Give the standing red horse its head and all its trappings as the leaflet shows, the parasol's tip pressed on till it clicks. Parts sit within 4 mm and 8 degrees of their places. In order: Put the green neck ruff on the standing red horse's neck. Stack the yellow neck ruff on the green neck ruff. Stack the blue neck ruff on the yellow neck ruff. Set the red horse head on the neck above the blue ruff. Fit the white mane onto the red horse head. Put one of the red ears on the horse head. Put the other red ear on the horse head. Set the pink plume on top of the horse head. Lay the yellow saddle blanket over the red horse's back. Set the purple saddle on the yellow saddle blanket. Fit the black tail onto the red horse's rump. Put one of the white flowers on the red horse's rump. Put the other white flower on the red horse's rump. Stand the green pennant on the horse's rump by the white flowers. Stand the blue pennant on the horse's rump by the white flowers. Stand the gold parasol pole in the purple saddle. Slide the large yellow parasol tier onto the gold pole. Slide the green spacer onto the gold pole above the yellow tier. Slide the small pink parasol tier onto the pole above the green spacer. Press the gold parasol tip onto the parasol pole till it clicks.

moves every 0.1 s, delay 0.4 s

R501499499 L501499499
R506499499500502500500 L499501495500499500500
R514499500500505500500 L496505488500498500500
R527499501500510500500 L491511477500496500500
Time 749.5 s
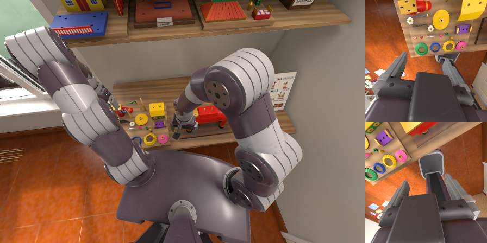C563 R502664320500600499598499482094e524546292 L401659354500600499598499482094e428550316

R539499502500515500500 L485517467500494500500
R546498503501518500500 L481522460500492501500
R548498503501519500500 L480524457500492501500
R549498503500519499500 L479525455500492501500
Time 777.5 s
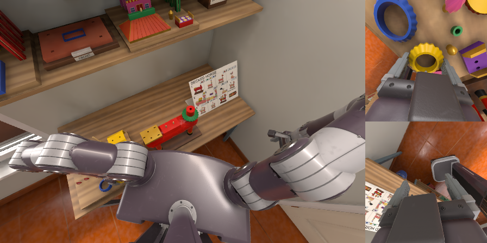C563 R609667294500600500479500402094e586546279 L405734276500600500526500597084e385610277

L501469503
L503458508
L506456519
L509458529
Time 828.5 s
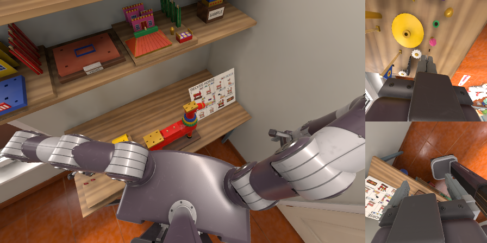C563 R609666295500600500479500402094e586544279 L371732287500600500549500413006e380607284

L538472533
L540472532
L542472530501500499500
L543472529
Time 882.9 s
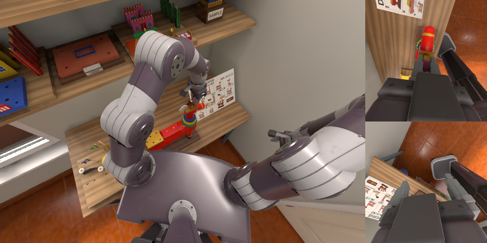C563 R609667294500600500479500402094e586545279 L516657360500600500550500413019e488553317

hold
L499500499500500500510
hold
hold
hold
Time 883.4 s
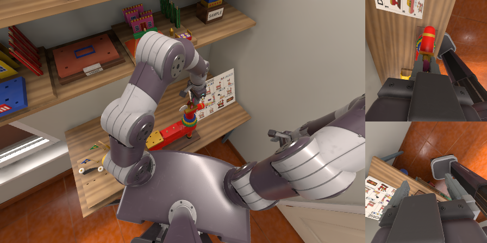C563 R609667294500600500479500402094e586545279 L516658360500600500550500413019e488554317

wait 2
R495497503500490500500 L499490499
R492495506500479500500 L498480499
R489493508500472500500 L497467499
R488493509500471500500 L496459499500498500500
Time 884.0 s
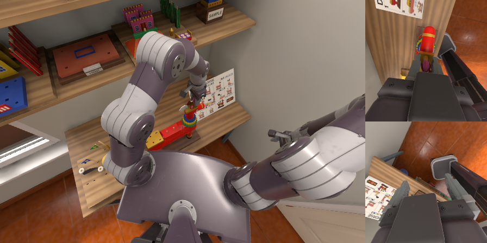C563 R609667294500600500479500402094e586545279 L516658360500600500550500413029e488554317

R489493510500470500500 L492464499500492500500
R489493510500470500500 L488477500499485500500
R489493510500470500500 L486488501499477500500
R489493510500470500500 L485495502500472500500
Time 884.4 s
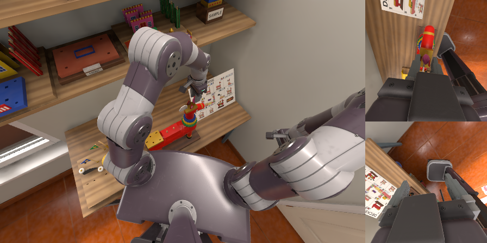C563 R606665297500600500510500401094e583544280 L516648360500600500550500414029e486550314

R489493510501470500500 L482498502500469500500
R488493509501470500500 L480501502500468500500
R488493508500470500500 L479503501500468500500
R488493509500470500500 L480504501500469500500
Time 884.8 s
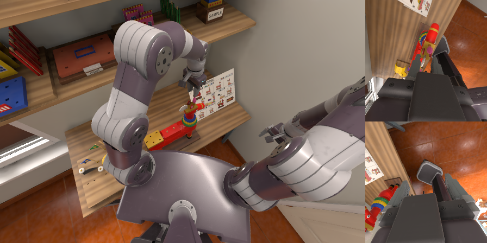C563 R602663302500600500553500415094e579543281 L511639361500600500571500430029e482545311

R489493510500470500500 L482506502500469500500
R489493510500470500500 L482509502500468500500
R489494510500470500500 L483512501500468500500
R489495509500470500500 L484515501500469500500
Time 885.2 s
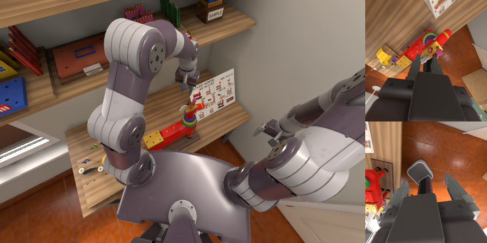C563 R598660306500600500582500442094e575541282 L504640362500600500594500465029e478544311

R491497507500470500500 L481524501500469500500
R492500506500472500500 L477534502500468500500
R493506505500482500500 L478538503501468500500
R495510504500492500500 L480537502501469500500
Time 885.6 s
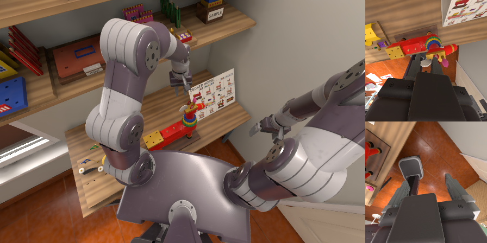C563 R593658311500600500599500489094e572540282 L497645363500600500599500517029e475545312

R497507501 L481536502501469500500
L481536501501469500500
L481536501501469500500
L481535501501469500500
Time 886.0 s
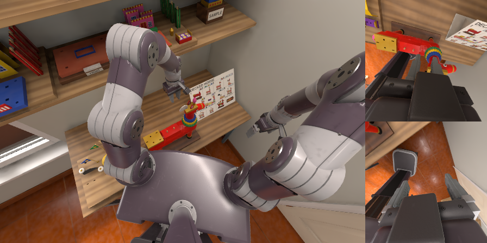C563 R591659314500600500598500522094e571540285 L488659365500600499580501560029e474550319

R499499499 L482537502500470500500
L485537502500474499500
L490531501501484500500
L495522500
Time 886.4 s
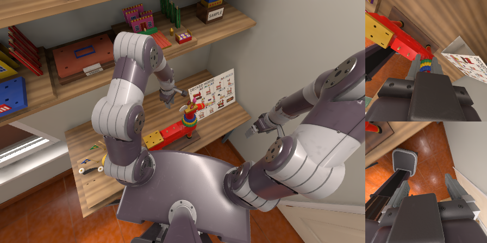C563 R590660314500600500597500523094e571541286 L480675365500600500545501589029e472558327

L499511499
hold
hold
hold
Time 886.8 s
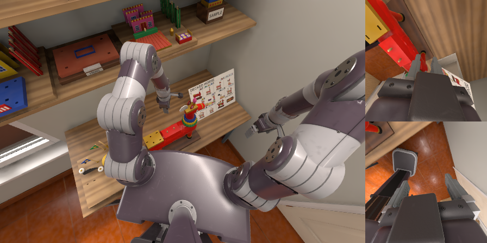C563 R590660314500600500597500523094e571542286 L475690366500600499515501599029e470569334

hold
hold
R499499499
hold
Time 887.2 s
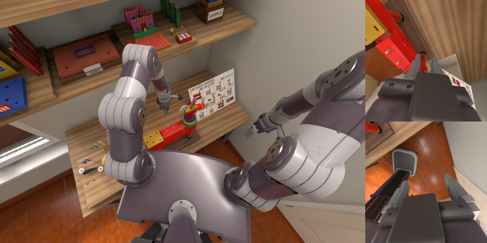C563 R590660314500600500597500523094e571541286 L475691366500600500515500599029e470571336

hold
R499499499 B500500501
B499501508
R499499499 B497502520
B495504535
B493505548
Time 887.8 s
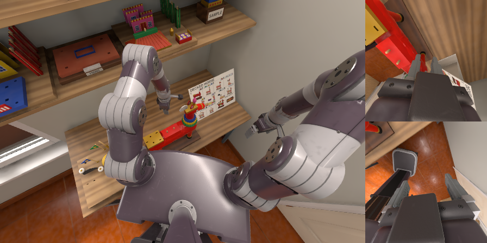C563 R590660314500600500597500523094e571541286 L475691366500600500515500599029e470571335

R497498498 B491506559
B489507567
B488508572
B488508575
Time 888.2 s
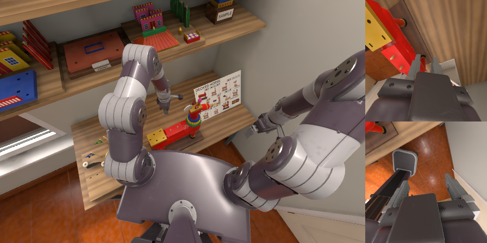C563 R589660314500600500597500523094e570541285 L475691366499600500515500599029e469571335

B489507574
B490507568
B491507561
B492505551
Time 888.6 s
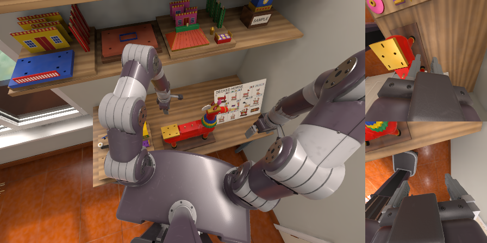C563 R590660314500600500597500523094e573541284 L475691366500600500515500599029e473571337

B494504538
B497503523
L501499499 B499501509
hold
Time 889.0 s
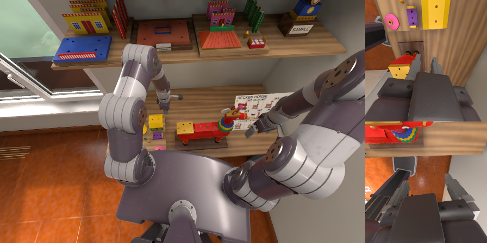C563 R590660314500600500597500523094e572541285 L475691366500600500515500599029e472571336

hold
hold
hold
hold
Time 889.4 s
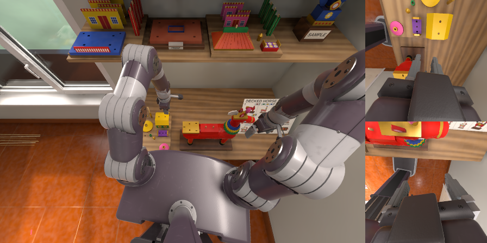C563 R590660314500600500597500523094e572541286 L475691367500600500515500599029e470572336

hold
hold
hold
R500500499 L500500499
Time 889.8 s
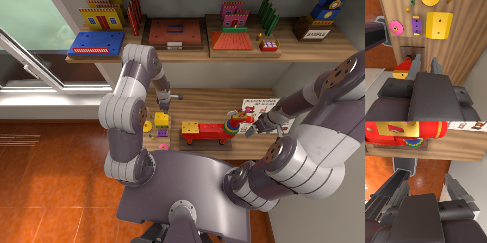C563 R590660314500600500597500523094e571541286 L475691366500600500515500599029e470571335

R500504499e500505500 L500504499e500505500
R499512498e500513500 L499512499e500513500
R499519498e500520501 L499519499e500520500
R499524499e502524503 L499524499e500524502
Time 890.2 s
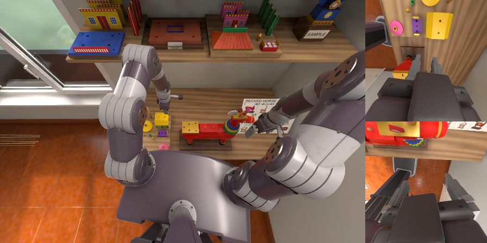C563 R590660314500600500597500523094e571541286 L475691366500600500515500599029e470571335

R499525500e502524504 L500525499e500525502
R499524499e501523502 L500524499e500524501
R500520499e500521500 L500520499e500521500
R500520498e500521500 L499520498e500521500
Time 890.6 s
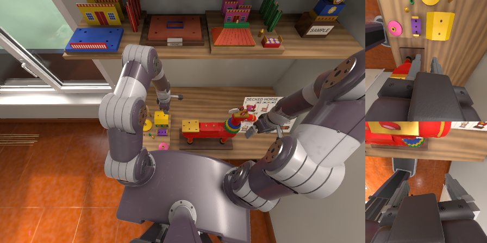C563 R590661314500600500597500523094e571540286 L475692366500600500515500599029e470571336

R500519499e500520500 L499519499e500520500
R499517499e499519498 L499517499e500519499
R499511499e497515495 L500511499e500514498
R499503499
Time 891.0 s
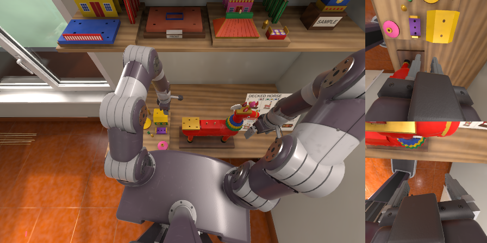C563 R590662314500600500597500523094e572541287 L475693366500600500515500599029e470572336

hold
L499499500
hold
hold
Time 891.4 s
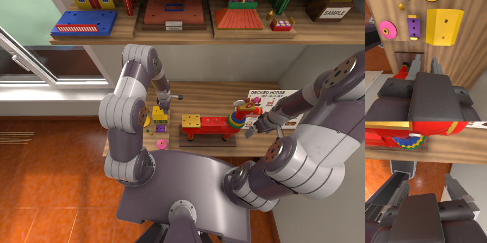C563 R590660314500600500597500523094e571541286 L475691366500600500515500599029e470571335

R492497501500498500500
R482494502500495500500
R468490504500491500500
R456488506500488500500
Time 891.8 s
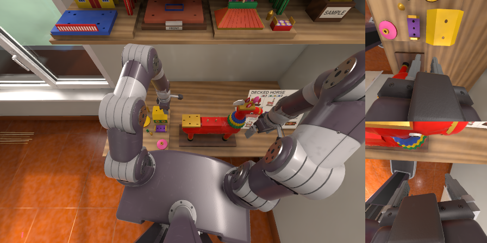C563 R590660314500600500597500523094e571541286 L475691366500600500515500599029e470571336

R448490507500486500500
R445493507500485501500
R445499506500484501500
R444505505501483502500
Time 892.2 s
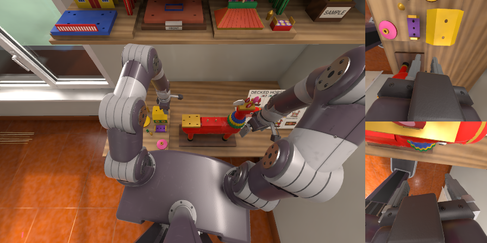C563 R580657316501600500595499532094e566540285 L475691366500600500515500599029e470571336

R444509504501484502500
R444511504500485501500
R444512504500485501500
R445512503500485502500
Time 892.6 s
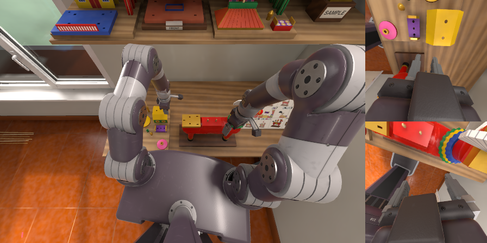C563 R558656319502600500585499553094e555538284 L475691366500600500515500599029e470572336

R444512503500485502500
R444512504500484502500
R445511506500484502500
R445511508500485501500
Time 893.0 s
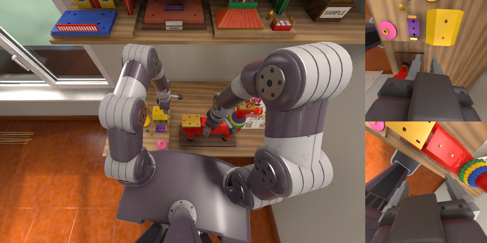C563 R538660321502600500573499568094e543541289 L475692366500600500515500599029e470572336

R446512511500485501500
R447513512500485502500
R449515514500485502500
R451519516501485501500 L500499500500500500471
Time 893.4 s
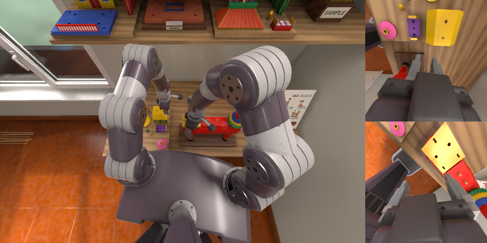C563 R512666324501600500553499585094e530546294 L475692366500600500515500599029e470571336

R457527518501486501500 L498502506500499500500
R463534520500487501500 L495505514500498500500
R467539521500488501500 L489510527500496500500
R469540522501490502500 L485514538500495500500
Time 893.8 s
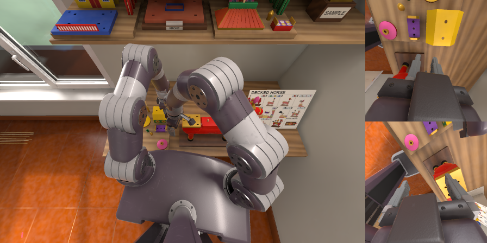C563 R490672330501600500534500594094e516556299 L475692366500600500515500599029e470571335

R471540523501491502500 L482516544501494500500
R473539522501491501500 L481517545501494500500
R479534517501492501500 L482518543501494500500
R485528512501493501500 L484520538501495501500
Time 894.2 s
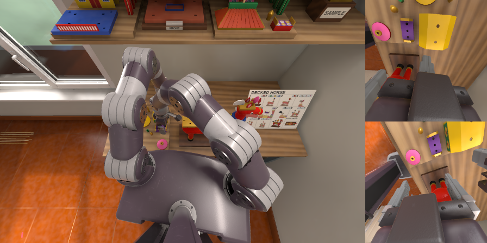C563 R474687339501600499516500599094e505573306 L472695375500600499511501599000e468576339

R492524507 L490519526501496501500
R497519503 L496517512
R500511500 L500509503
hold
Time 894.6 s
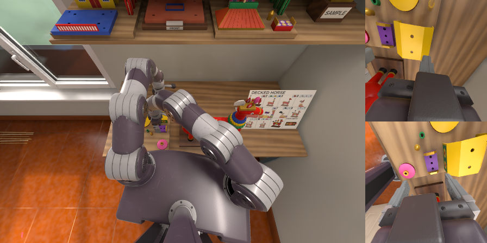C563 R464702347501600499503501600094e499594311 L464703394500600499503501600000e463591346

hold
L500499499
hold
hold
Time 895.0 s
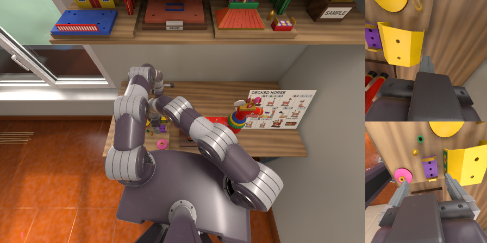C563 R462709349500600500501500600094e497604312 L462709399500600499500501600000e461603349

R502499499 L502498499
hold
L502499498
hold
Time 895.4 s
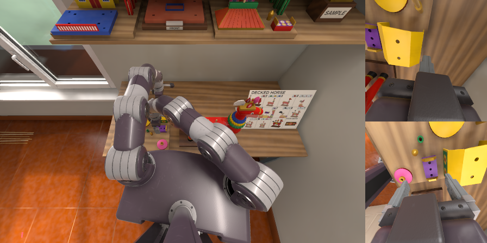C563 R462709349500600500501500600094e497604312 L462709399500600500500500600000e461603349

L501499499
hold
hold
hold
hold
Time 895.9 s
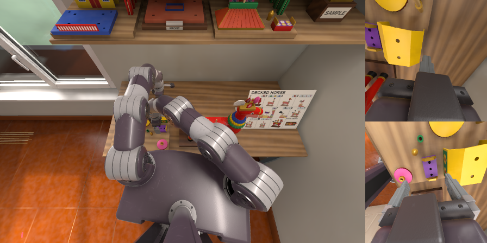C563 R463709349500600500501500600094e497604312 L462709399499600500500500600000e462603349

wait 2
R500505500500499500500 L499505499
R500512501 L498511498
R499517502 L497515498
R499519502 L497517498
R500518501501499501500 L498516498
R500515500 L499514498
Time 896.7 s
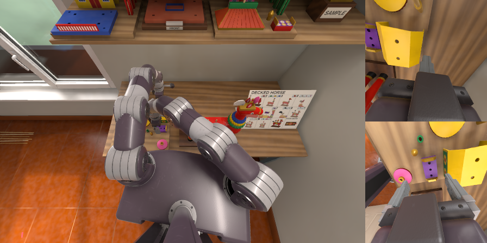C563 R462711349500600500500500600094e497605312 L462711399499600500500500600000e461604350

R500513500 L500513498
R501513500500500500500 L501513497
R501509501 L501509496
R501505502 L501505496
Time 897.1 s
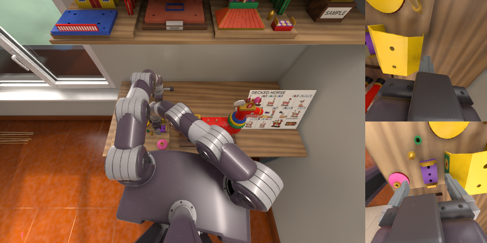C563 R462719350500600500500500600094e497614312 L461718399500600500500500600000e461611349

R501501503 L500502495
R501501503 L500500494
R501499503 L501499495
R501500504 L501500494
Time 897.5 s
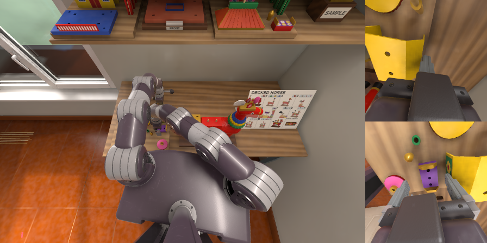C563 R462724351500600500500500600094e498621312 L461723398500600500500500600000e461615349

L501501494499501500500
hold
hold
hold
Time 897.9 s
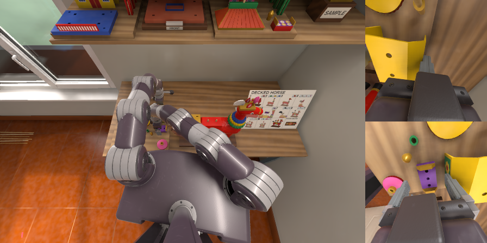C563 R462725352500600500500500600092e498623312 L461724398499600501500499600000e461615350

R501495502 L501495494
R501490502 L501490494
R500486502 L500488494
R500486502 L501489493
R501490502 L501493493
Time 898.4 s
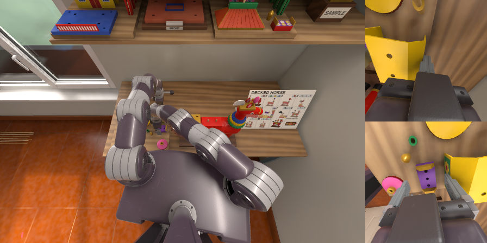C563 R462725353500600500500500600092e498624312 L460724398500600501501499600000e460615350

R501494502
hold
hold
R500492502 L501494494
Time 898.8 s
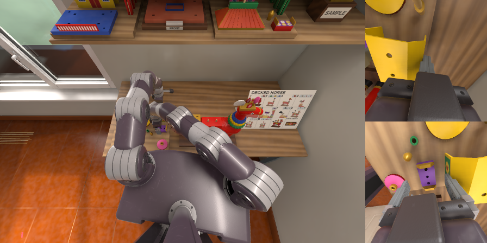C563 R462721352500600499500501600092e498619313 L461719397499600502501498600000e461610349

R501486500 L501488492
R502477494 L502480486
R503471488 L503475479
R504468482 L505471473
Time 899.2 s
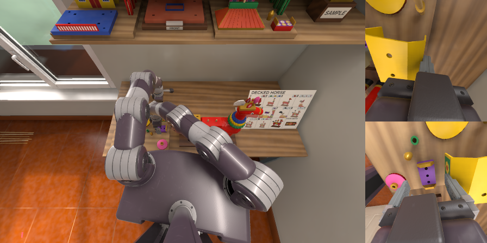C563 R462720352500600499500501600092e498618313 L461719397500600501501499600000e461610349

R505468477 L506470469
R505467475 L506470467
R505467475 L506470466
R506468475 L507471467
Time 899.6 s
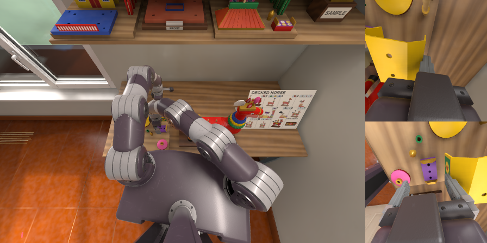C563 R463713349500600500500500600092e497607312 L461711394500600502501498600000e461600348

R508467475 L508470467
R510468476 L510471468
R511468477 L511470468
R513468478 L513470469
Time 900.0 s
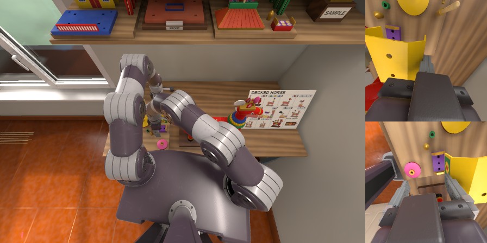C563 R464702340500600500500500600092e497589307 L463700385500600502501498600000e462583343

R514468478 L515470470
R517469480 L517471472
R519468482 L519470474
R520468484 L521471475
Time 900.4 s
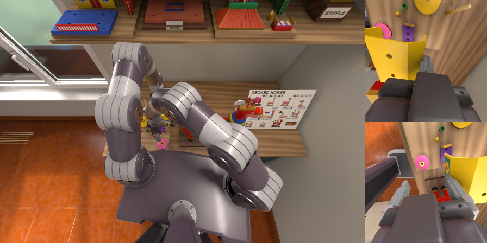C563 R468687328500600500500500600092e500574300 L467686373500600502501498600000e464569335

R522469486 L522471477
R523474489 L523475481
R524479492 L524481484
R530486495 L530488486
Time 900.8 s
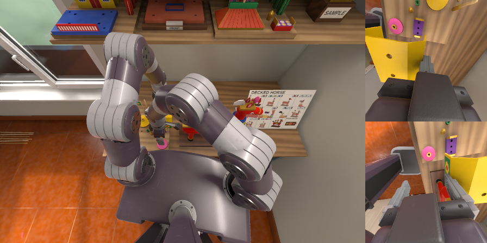C563 R475674319499600500500500600092e506560293 L473673363500600502501498600000e468557325

R536492497 L536494488
R539496500 L540498491
R541497502e519489502 L541500493e512504500
R541498504 L541500495498500499500
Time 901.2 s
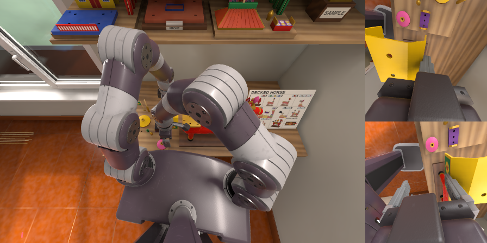C563 R484664313499600500500500600092e515549287 L483662358500600502501498600000e472549316

R540499506 L541500496
R539499508 L540501497
R540498509 L540500498498501500500
R540498509 L540500499
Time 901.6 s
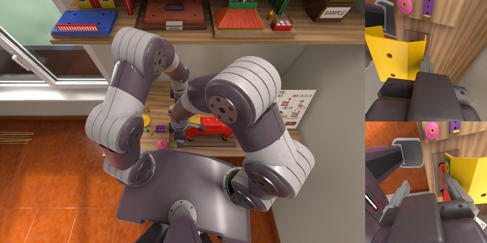C563 R500662311499600499500501600091e524544286 L498661356499600502501498600000e479551315

R540499509 L540501498
R540500509 L540502498
R539501509 L539503498
R534504508502501499500 L535506497
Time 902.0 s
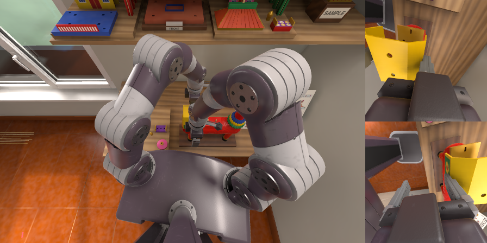C563 R515663312499600499500501600091e533542287 L513661357500600502501498600000e488555316

R527508507 L528510496
R519515506 L519518495
R511521506 L510524494
R504520506 L504522494
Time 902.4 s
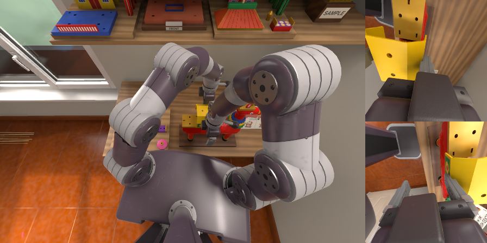C563 R534663314499600498500502600091e541542289 L532662360499600501501499600000e497561317

R501514506503500500500 L500516494
R499506505 L499508494
hold
hold
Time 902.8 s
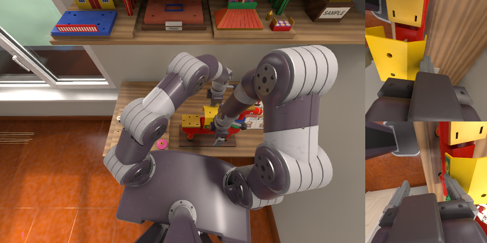C563 R542670315500600498500502600091e545546295 L541669360500600501501499600000e503569319

hold
hold
hold
hold
